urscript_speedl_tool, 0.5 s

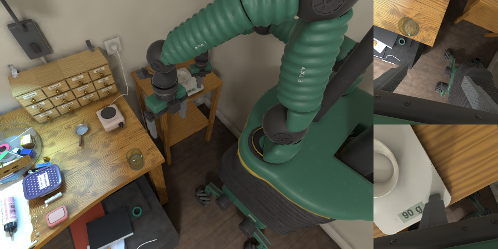R 87 850 878, 0 100 0, 96 0 29, 0. L -49 559 397, 0 100 0, 75 0 67, 110. Base. Camera 1580, 2 82 58, 100 -2 0

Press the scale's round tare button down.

speedl(in_tool([-0.001, -0.001, -0.025, 0.00, 0.00, 0.00]), a=5) # right
rq_move(255) # right
speedl(in_tool([0.007, -0.014, 0.016, 0.03, 0.03, -0.02]), a=5) # left
rq_move(0) # left
set_base([0.000, 0.000, 0.000])
